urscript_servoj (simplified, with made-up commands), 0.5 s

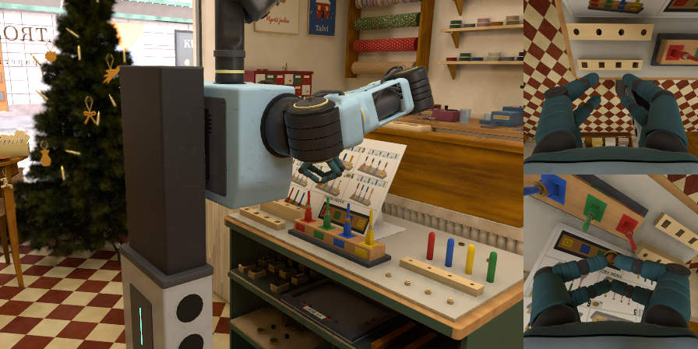R joints 104 4 -102 94 -88 73 153, 427 88 166, 19 9 -98, -45 89 -1, 6, tips 19 -11 109, 19 11 109, -19 6 108, -19 -6 108. L joints 117 77 -111 128 -82 91 -39, 371 282 194, 0 -1 -100, 0 -100 1, 30, tips 18 23 131, 19 -23 131, -19 -23 131, -19 23 131. Torso joints 689. Base. Camera -482 -802 481, 60 77 -23, 79 -61 1
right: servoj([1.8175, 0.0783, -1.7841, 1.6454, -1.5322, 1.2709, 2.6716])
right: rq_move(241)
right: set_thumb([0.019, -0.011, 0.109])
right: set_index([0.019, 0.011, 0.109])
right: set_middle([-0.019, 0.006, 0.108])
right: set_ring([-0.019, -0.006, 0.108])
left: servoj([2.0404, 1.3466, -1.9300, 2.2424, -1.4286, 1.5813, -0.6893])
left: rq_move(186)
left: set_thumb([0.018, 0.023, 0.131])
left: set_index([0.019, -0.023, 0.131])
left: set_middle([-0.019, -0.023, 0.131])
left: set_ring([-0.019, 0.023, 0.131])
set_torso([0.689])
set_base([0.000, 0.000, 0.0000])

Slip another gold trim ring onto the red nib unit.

right: servoj([1.7832, -0.0354, -1.7831, 1.5547, -1.5512, 1.2461, 2.6426])
right: rq_move(255)
right: set_thumb([0.019, -0.009, 0.108])
right: set_index([0.019, 0.009, 0.107])
right: set_middle([-0.019, 0.004, 0.107])
right: set_ring([-0.019, -0.004, 0.107])
left: servoj([2.0402, 1.3461, -1.9298, 2.2423, -1.4277, 1.5801, -0.6890])
left: set_thumb([0.018, 0.024, 0.131])
left: set_middle([-0.019, -0.022, 0.131])
set_base([0.000, 0.000, -0.0003])
